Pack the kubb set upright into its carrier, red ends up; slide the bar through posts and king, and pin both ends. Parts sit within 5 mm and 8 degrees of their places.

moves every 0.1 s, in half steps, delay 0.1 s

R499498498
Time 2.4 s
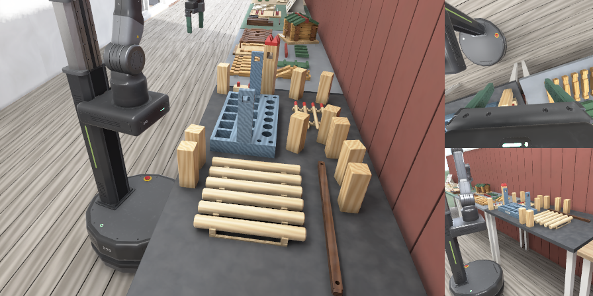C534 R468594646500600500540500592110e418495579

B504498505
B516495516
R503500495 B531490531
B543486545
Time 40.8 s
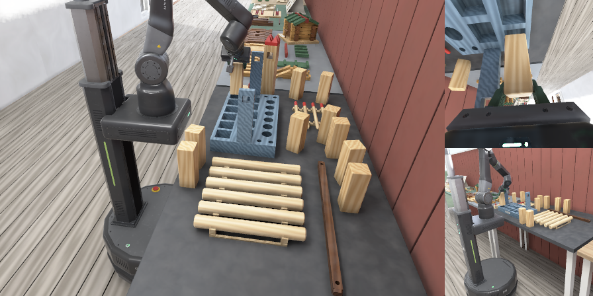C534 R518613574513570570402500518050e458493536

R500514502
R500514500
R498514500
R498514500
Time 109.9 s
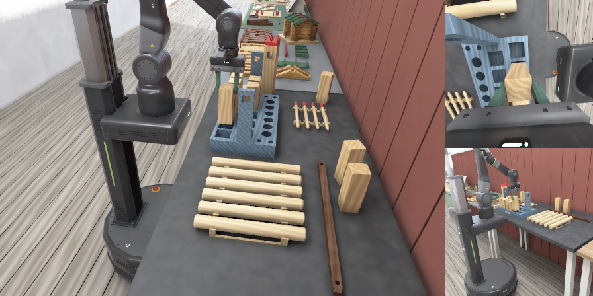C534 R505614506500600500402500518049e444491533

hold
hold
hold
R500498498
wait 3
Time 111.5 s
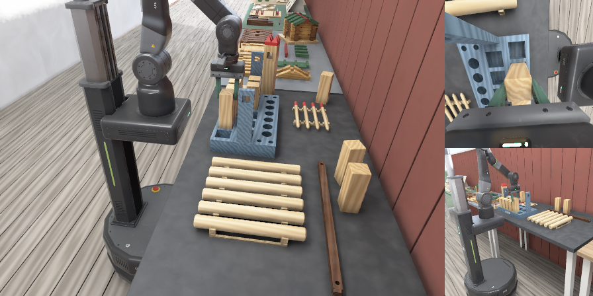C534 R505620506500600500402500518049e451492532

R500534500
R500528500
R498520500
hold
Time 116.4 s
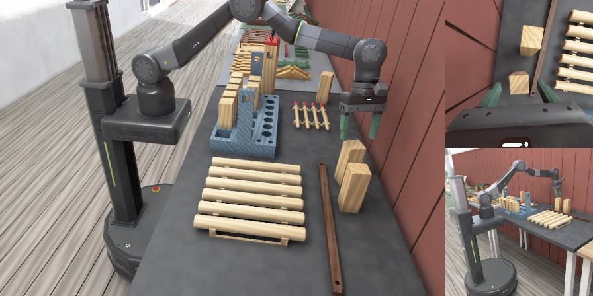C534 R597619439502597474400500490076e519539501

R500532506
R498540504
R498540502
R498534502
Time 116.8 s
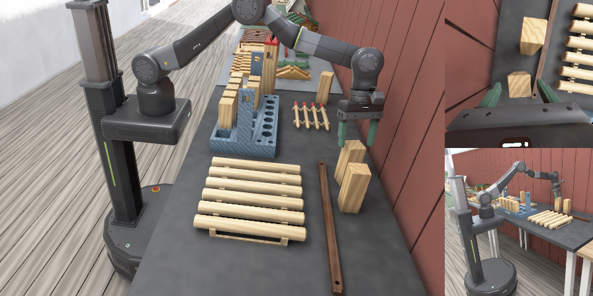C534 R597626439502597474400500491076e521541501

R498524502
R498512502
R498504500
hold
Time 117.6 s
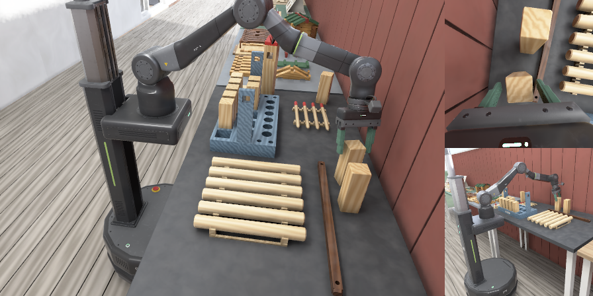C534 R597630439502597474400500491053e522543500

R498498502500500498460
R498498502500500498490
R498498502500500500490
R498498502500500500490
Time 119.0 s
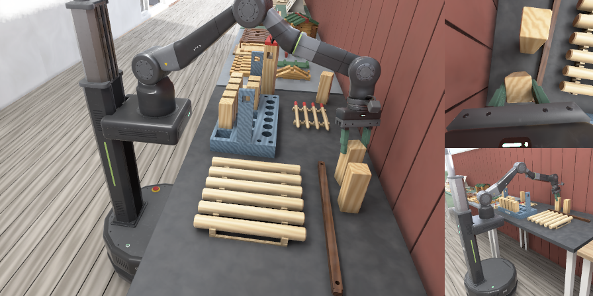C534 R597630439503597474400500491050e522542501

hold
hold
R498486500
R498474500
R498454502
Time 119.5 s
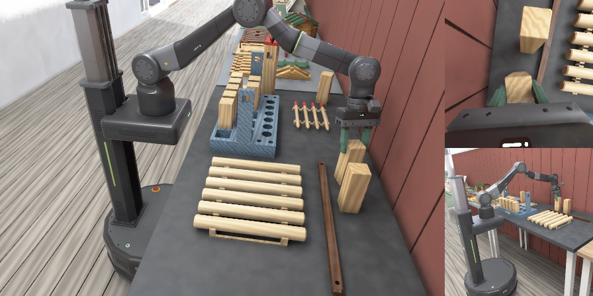C534 R597629439503597474400500491050e521541501

R498434502
R498414502
R496408502
R492418502
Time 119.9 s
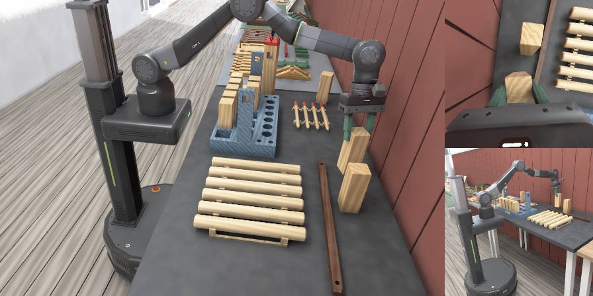C534 R597614440503597474400500491050e518536502

R482434503
R458442502
R434444502
R414444501
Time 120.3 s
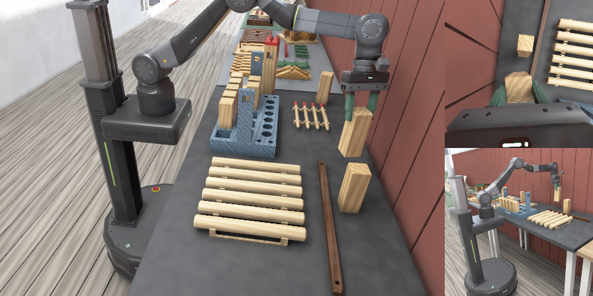C534 R591600440503597474400500491050e510526504

R404446503
R400446506
R398446508500502502500
R398446512500504502500
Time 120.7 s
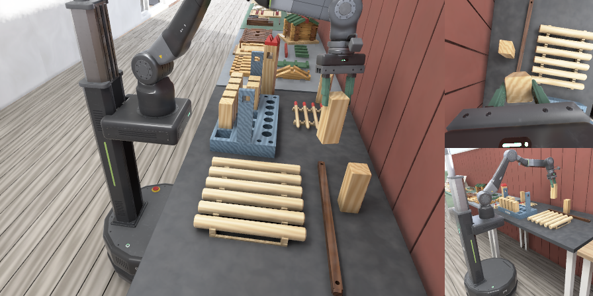C534 R571589440503597474400501491050e493511508

R399446518500506502500
R401448528500506500500
R402448534500506500500
R404448541500508502500
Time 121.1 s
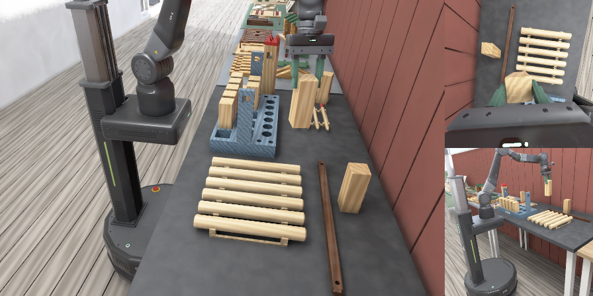C534 R547577445502597474400501495050e474499515

R407450549500508502500
R413452559500508500500
R415454565500508500500
R420456573500508502500
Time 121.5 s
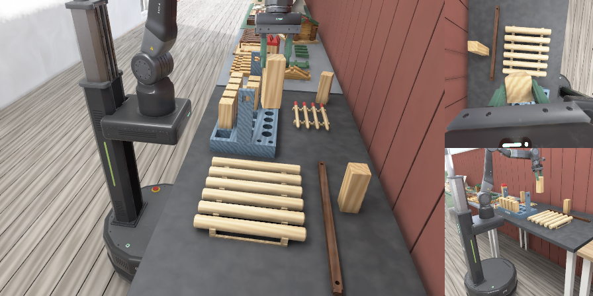C534 R528567457500596474400501501050e455493525

R426460578500508502500
R433464584500508500500
R435468588500508500500
R439484588502508502500
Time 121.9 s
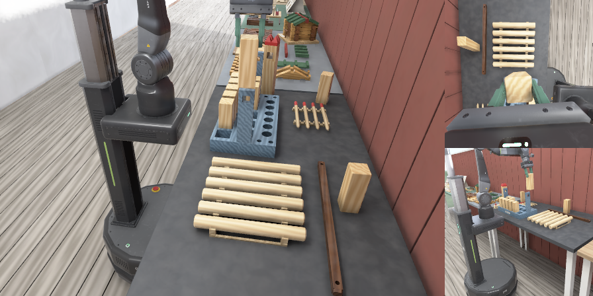C534 R514560472499596473400500506050e435491535

R444504581502506502500
R458532564502506500500
R468558546500506500500
R483584527500506502500
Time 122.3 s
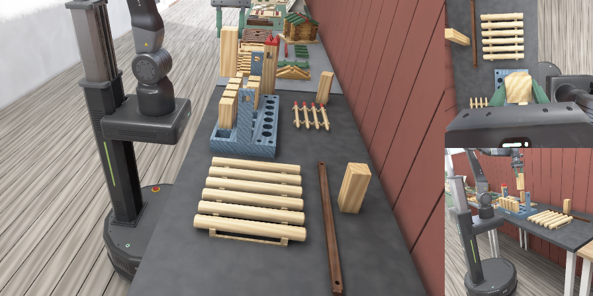C534 R503564487497596474401500511050e421492538

R493600514500506500500
R498608506502506500500
R498610502502506500500
R500608500500504500500
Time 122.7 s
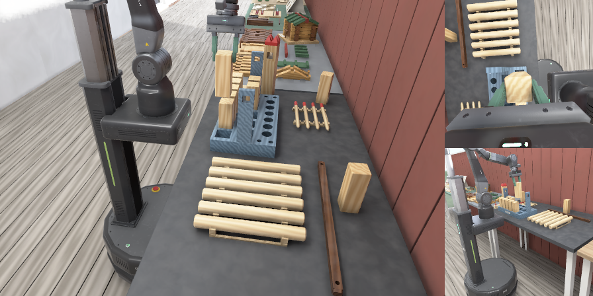C534 R502589490495597475401500516050e429491536

R500604500500504500500
R500590500500502500500
R500572500
R498548502
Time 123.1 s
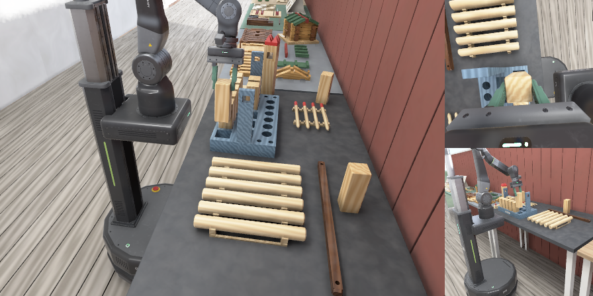C534 R502607489495597474402500518050e443491533

R498530502
hold
R500502500
R500498500
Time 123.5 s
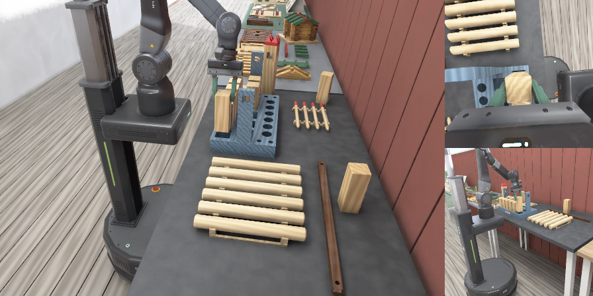C534 R502613490495597474402500518050e446491532

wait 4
R500500498
hold
hold
hold
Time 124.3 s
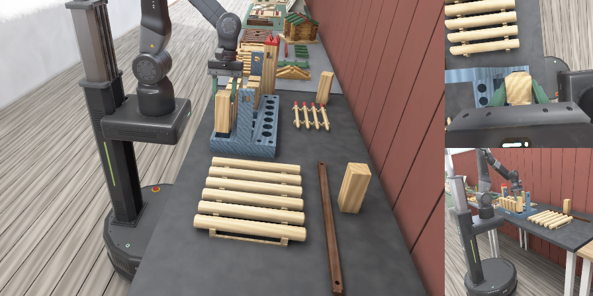C534 R502613489495597474402500518050e447491532

R502504500
R502512500
R502516500
R500516500
R500514500
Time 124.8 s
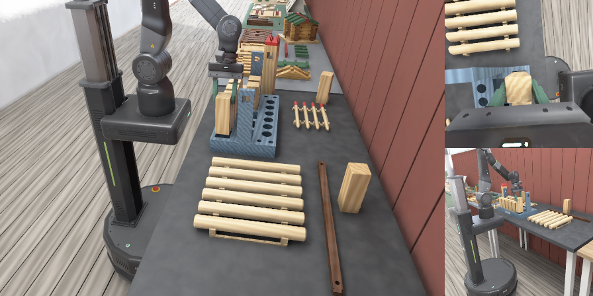C534 R502616489495597474402500518050e450492531

R498514500
R498516502
R500522502
R500530500
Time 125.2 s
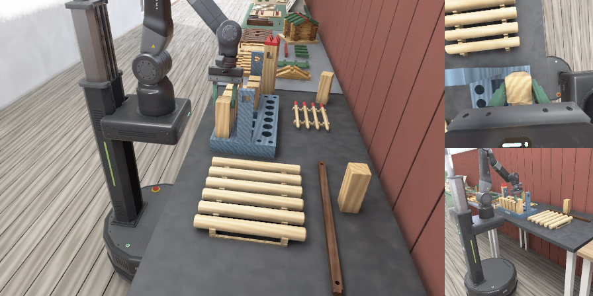C534 R502620489495597474402500518050e455492530

R500536500
R498530500
R498520502
R500508502
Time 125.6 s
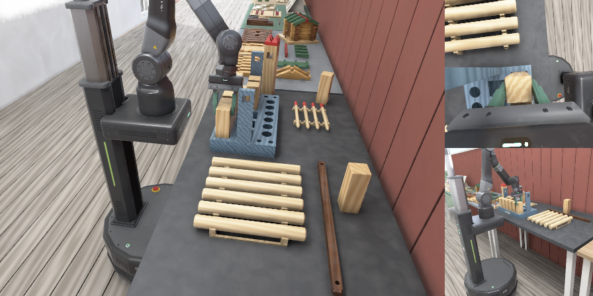C534 R502627489495597474402500518050e462494529

hold
R498498500
hold
hold
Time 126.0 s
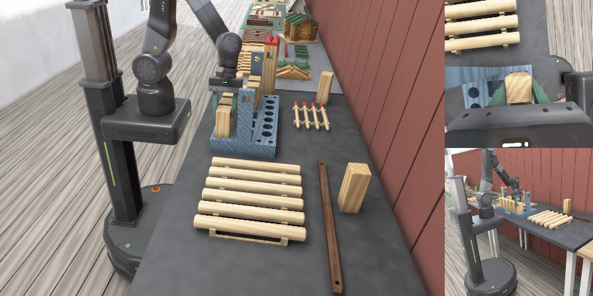C534 R502627489495597474402500518050e462494529

hold
R500500500500500500510
R500500500500500500507
hold
hold
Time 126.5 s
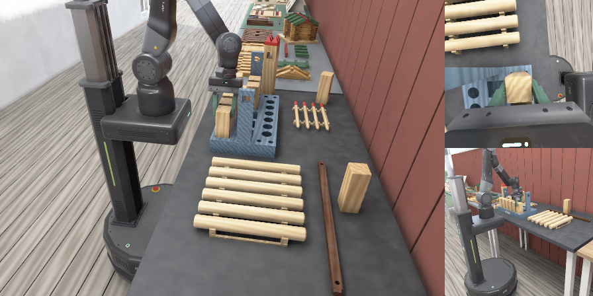C534 R502628489495597475402500518057e462494529

hold
hold
R498494500
R498484500
R500468500
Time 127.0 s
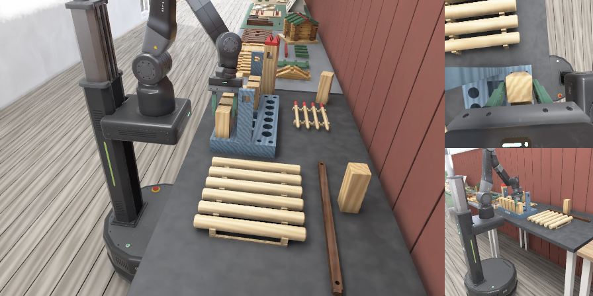C534 R502627489495597474402500518057e460493529

R500448500
R498428502
R498412502
R500406500500500500519
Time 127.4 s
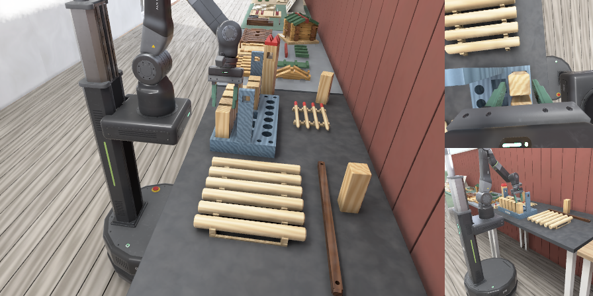C534 R502614489495597474402500518057e445491532

R502406498
R509416489
R521434477
R538458458498500500500
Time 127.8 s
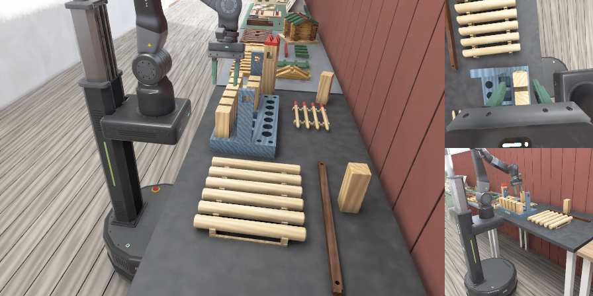C534 R503595488496597474402500518069e435491535

R555480439496498500500
R566498426494498502500
R572512420492498502500
R574522420492498500500
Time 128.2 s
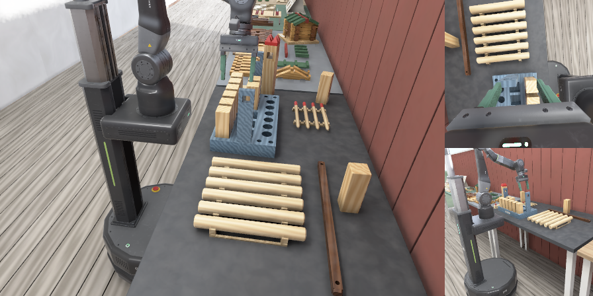C534 R517592472495596471401500517076e451492529

R572528420492498498500
R572532422492496498500
R572534422492496500500
R574532424492496500500
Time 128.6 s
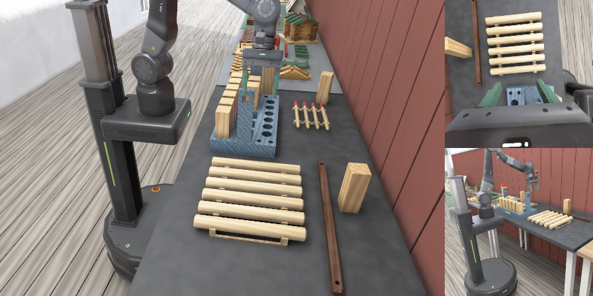C534 R531598457495594467401500515076e470497519

R576530426492498500500
R580528429492498498500
R582526431492496498500
R584522433492496498500
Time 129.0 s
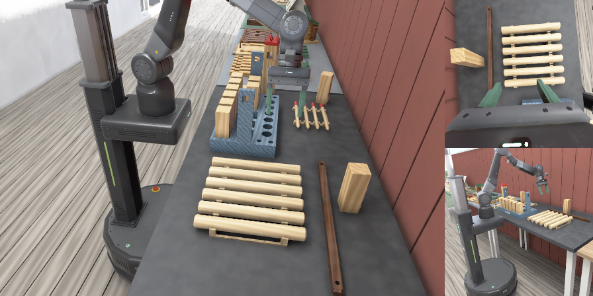C534 R548604441495593463401500513076e488507509

R587520435492496500500
R589518437492496500500
R589518437
R587520437494498498500
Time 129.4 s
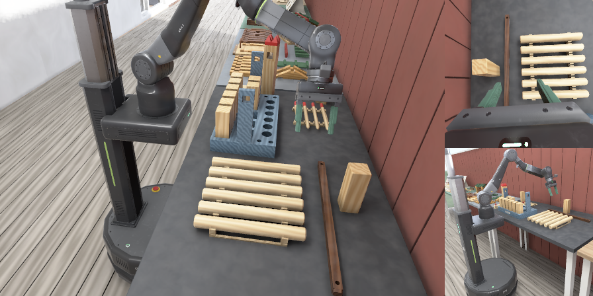C534 R567609427495591458401499511076e504522500

R585520439492496498500
R577520446492496498500
R566518454
R548516467496498500500
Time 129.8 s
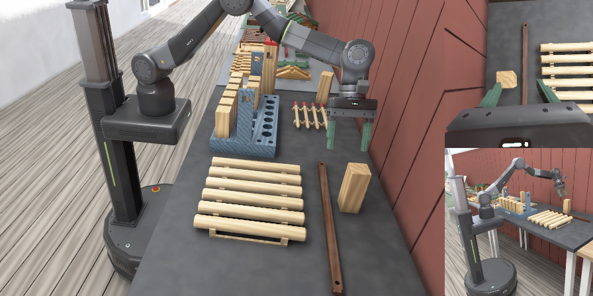C534 R584614414496589454400500509076e516540493

R529512482
R514506493
hold
R500500502
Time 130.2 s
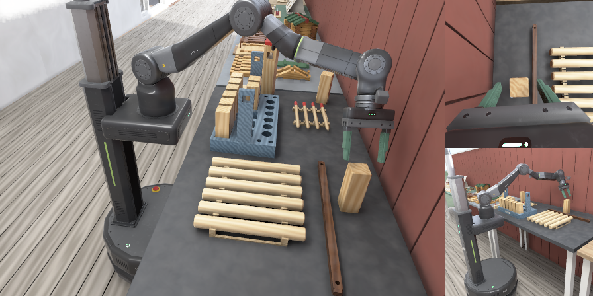C534 R590616409496588453400500508076e520546491

hold
hold
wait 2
R498496504
hold
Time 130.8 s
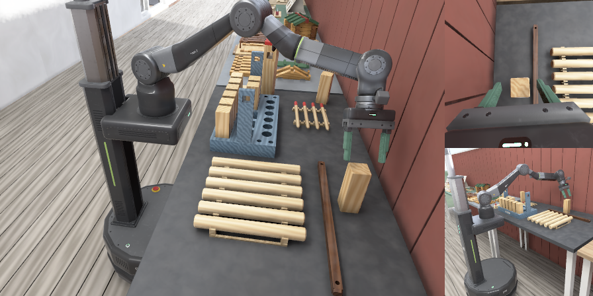C534 R590616410496588453400500508076e520546491

hold
hold
R496504502500504500500
R496512504500506498500
R498526504500506498500
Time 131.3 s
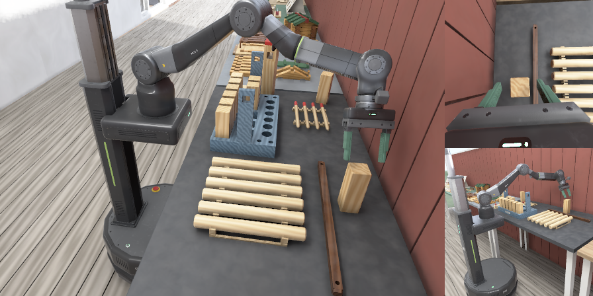C534 R590617410495588453400500510076e520547491

R498536502500504500500
R496544502
R496542502
R498532502
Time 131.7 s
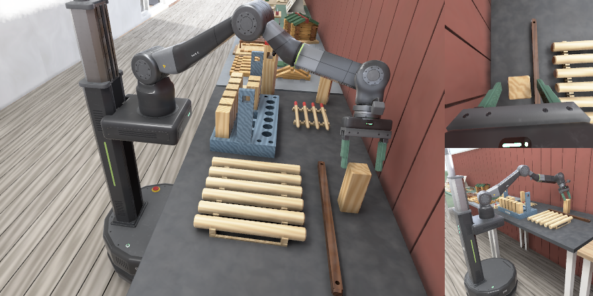C534 R590625410494588454401500512076e522550490

R498520502
R498508502
hold
hold
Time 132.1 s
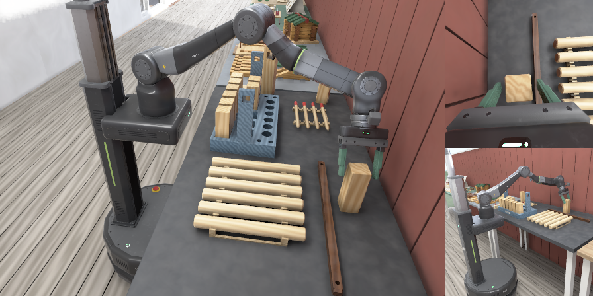C534 R590630410495588454401500512076e522551490

R498498502500500500460
R498498502500500500460
R498498502498500500460
hold
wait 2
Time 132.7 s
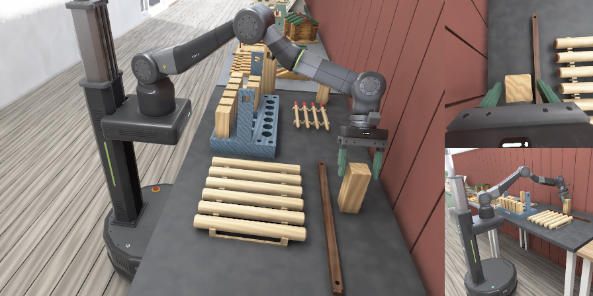C534 R590630410494588453401500512076e522551490

hold
R498496502500500500460
R498496502500500500490
R498496502500500500490
R498496502500500498490
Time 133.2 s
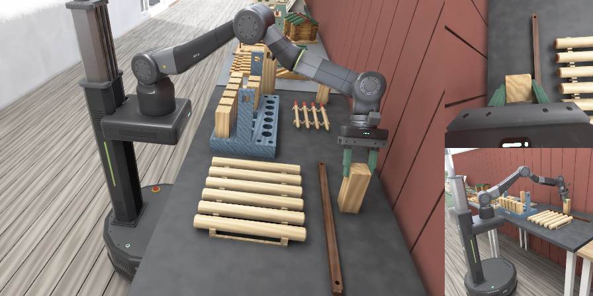C534 R590630410494588453401500512050e522551490

hold
hold
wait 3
R498488504
R498476504
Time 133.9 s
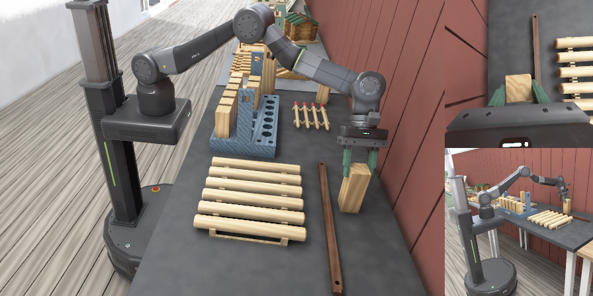C534 R590630410495588453401501512050e522551490

R499462512
R497452524
R495450550500502500500
R492454575
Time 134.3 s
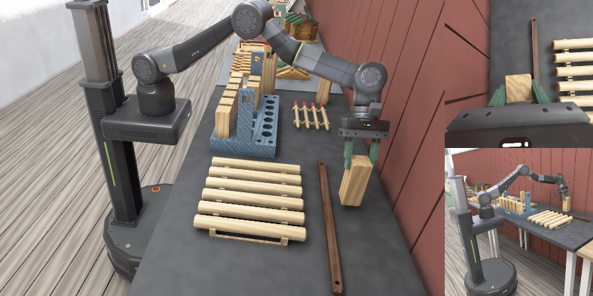C534 R589621415495588453401501513050e520544494

R491464595
R490472603
R490480607500502502500
R490484609
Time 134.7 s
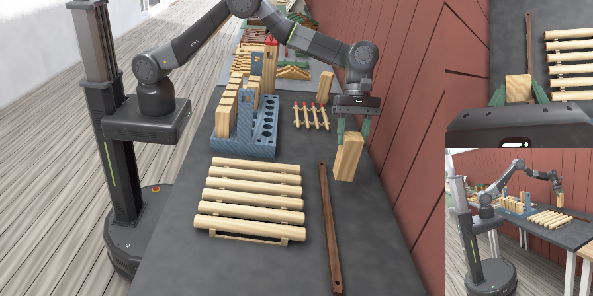C534 R588615436494588453401501513050e516532506

R490490609
R488490609500502500500
R480492607
R470492604502502500500
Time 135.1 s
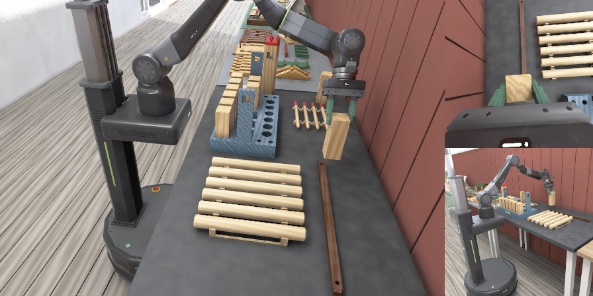C534 R586613456493588453401500514050e511523518

R449492593502502500500
R432492580
R415492563500502500500
R402492548
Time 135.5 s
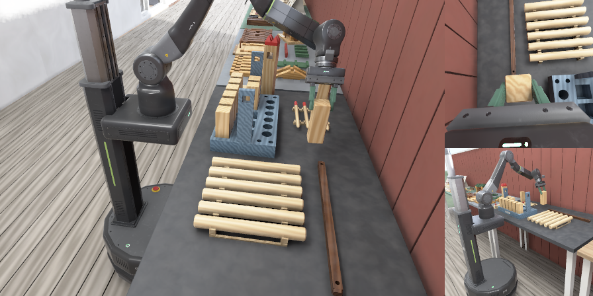C534 R572612477493588453401501516050e501512527

R396494534502502502500
R396494530502502502500
R395494528
R395494528500502500500
